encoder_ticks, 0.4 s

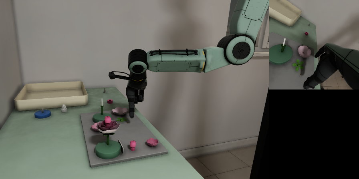R joints 1 6 82 -37 -89 92, 513 -131 65, 0 0 -100, -3 -100 0, 70, tips 19 -6 149, 20 113 150, 8 52 90, -14 48 80. Torso joints 811. Camera 510 713 387, -1 -96 -26, -100 0 2
2060,2112,2984,1627,1040,3091,70,19,-6,149,20,113,150,8,52,90,-14,48,80,811

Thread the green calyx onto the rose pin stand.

2073,2064,3049,1639,1147,2921,47,19,11,149,20,98,150,8,52,90,-14,48,80,811
